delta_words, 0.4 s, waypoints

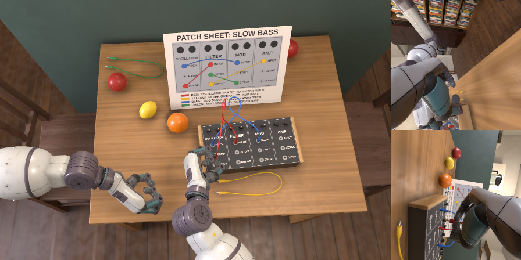R 67 1015 289, 69 50 52, -58 -5 82, 0, tips 25 44 133, 27 67 136, 9 56 78. L -121 1051 192, 66 65 39, -51 0 86, 12, tips 24 -35 133, 26 -81 135, 9 -55 93. Base. Camera 1154, 0 94 35, 100 0 0

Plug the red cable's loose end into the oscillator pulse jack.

R right 1 down 29 near 2 tipaway 1 tipright 2 open 1t503519490i504482488m500500500 L right 0t500500500i500500500m500500500 B500500500
